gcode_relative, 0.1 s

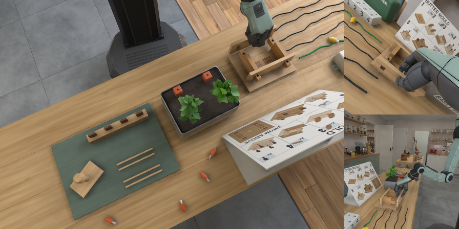R 458 399 78, 0 -1 -100, 96 27 -1, 7, tips 21 45 147, 29 72 148, 5 70 146, -13 48 80. Camera 916 -11 904, -28 4 -96, 26 96 -4

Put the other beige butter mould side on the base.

G91 G1 X0.7 Y1.4 Z-0.7 A0.0 B0.0 C0.0 S0.0
